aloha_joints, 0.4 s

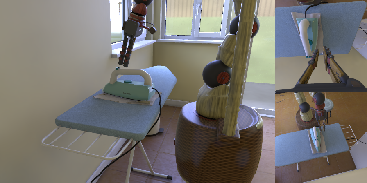R joints -23 -24 20 114 -9 54 28, 427 132 1077, 31 -1 -95, 2 100 0, 17. Torso joints 84. Camera 75 984 1254, 31 -89 -33, -95 -32 0
[-0.403, -0.421, 0.350, 1.992, -0.156, 0.940, 0.497, 0.13, 0.084]

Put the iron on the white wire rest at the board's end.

[-0.248, -0.490, 0.325, 2.033, -0.104, 0.986, 0.326, 0.53, 0.084]
